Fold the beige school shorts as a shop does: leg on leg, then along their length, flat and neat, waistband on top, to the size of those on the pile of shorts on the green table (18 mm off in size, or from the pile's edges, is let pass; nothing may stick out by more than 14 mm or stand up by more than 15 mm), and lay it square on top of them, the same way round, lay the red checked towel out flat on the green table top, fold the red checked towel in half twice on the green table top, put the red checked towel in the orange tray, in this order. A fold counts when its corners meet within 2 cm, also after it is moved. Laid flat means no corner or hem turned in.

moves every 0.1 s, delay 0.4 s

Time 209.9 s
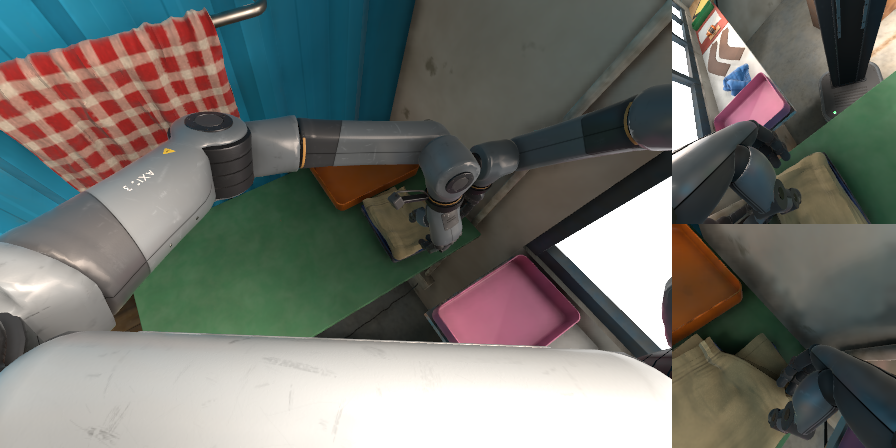C562 R573665346455582464564558551030t517524624i526570624m506570624r485571621e599540301 L548643323486588545448455573039t517481623i526425624m506425624r485425621e464569311 E502562

hold
hold
R507501500
hold
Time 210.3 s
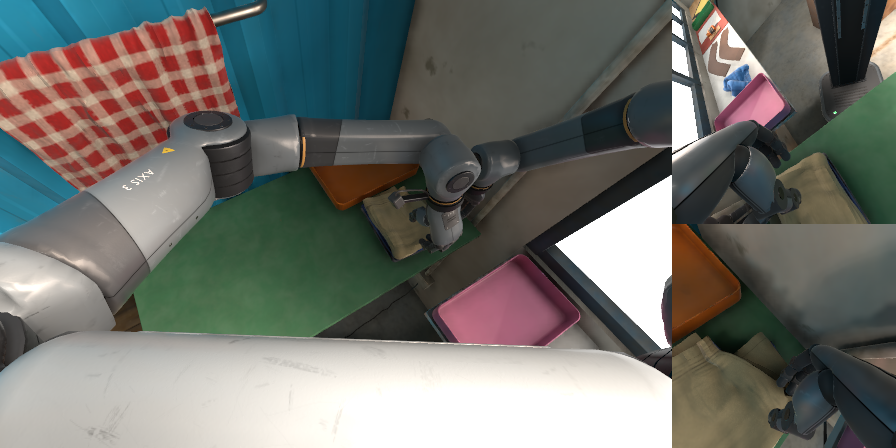C562 R573665346455582464565558550030t517524624i526570624m506570624r485571621e598540301 L549642323486588545448455573039t517481623i526425624m506425624r485425621e464569312 E502562

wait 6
R507501499501501499500t500497500i500503500m500503500r500503500
R506500498502501497500t500491500i501508500m500509500r499508500
R503499497503500496500t500486500i501513500m500513500r499512500
R498499497504500496500r499510500e493493504
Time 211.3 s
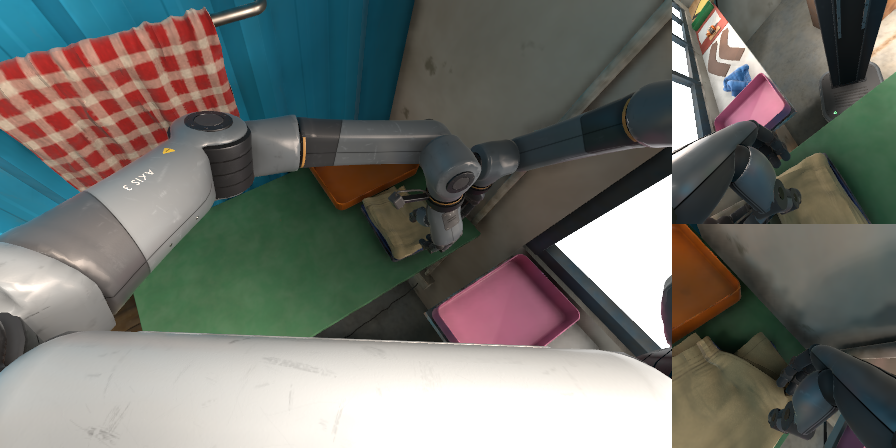C562 R573665346455582464565558550030t517524624i526570624m506570624r485571621e598540302 L549642323486588545448455572039t517481623i526425624m506425624r485425621e464569312 E502562

R494499498504500495500m500506500 L498500500
R492498498504499494500 L496500501
R493498498504499494500
R495499498504500495500
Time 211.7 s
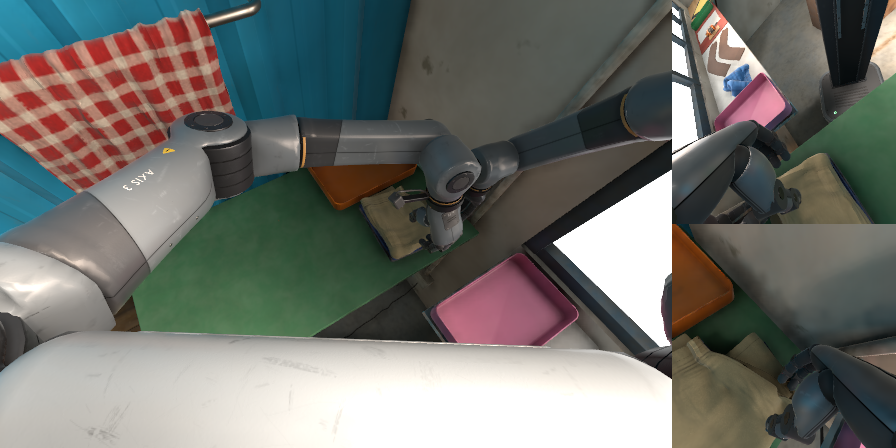C562 R572665345458585467567553552050t517514624i527580625m506580624r484580621e594538303 L548643323485588545448454572039t517481623i526425624m506425624r485425621e462569312 E502562

R498499497503500495500
R499499496503500496500e496499502
R498499498503500496500e495497502
R498499498502500497500e495497502 L500499500
